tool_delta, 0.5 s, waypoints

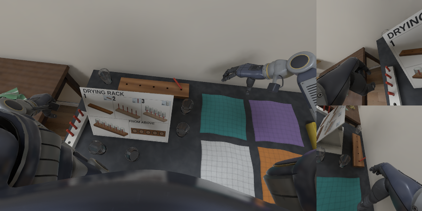R 354 549 366, 1 100 0, -76 0 65, 96, tips 15 -12 123, 21 106 124, 4 106 125, -13 107 122, -28 104 102. L -451 570 246, -10 99 -7, 24 -4 -97, 14, tips 15 -27 124, 15 -68 126, 6 -44 74, -10 -40 66, -21 -39 60. Base. Head 6 64. Camera 801, 0 90 43, 100 0 0

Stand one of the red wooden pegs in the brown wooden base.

R500500500500500500500t500500500i500500500m500500500r500500500 L488542507497497479499t500501500i500499500m500500499r500500500l500500500 B500500500 E500500
